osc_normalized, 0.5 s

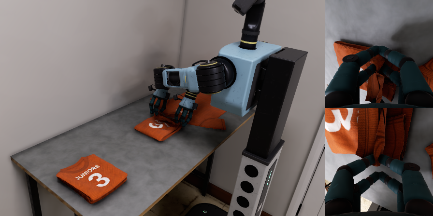R 309 -1 44, 0 42 -91, 1 -91 -42, 0, tips 18 -10 129, 19 6 128, -19 5 128, -19 -5 128. L 475 0 44, 0 42 -91, 1 -91 -42, 0, tips 19 4 131, 19 -5 132, -19 -8 129, -19 9 129. Base. Camera -327 1063 747, 52 -73 -45, -79 -61 8

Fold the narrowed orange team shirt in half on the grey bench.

[0.001, 0.017, 0.014, -0.081, 0.000, -0.002, 0.98, 0.000, -0.182, 0.106, 0.000, 0.265, 0.179, 0.000, 0.261, 0.174, 0.000, -0.259, 0.173, -0.003, 0.019, 0.014, -0.078, -0.007, 0.000, 0.80, -0.002, 0.251, 0.123, 0.000, -0.338, 0.226, 0.000, -0.276, 0.185, 0.000, 0.264, 0.176, 0.000, 0.000, 0.000]
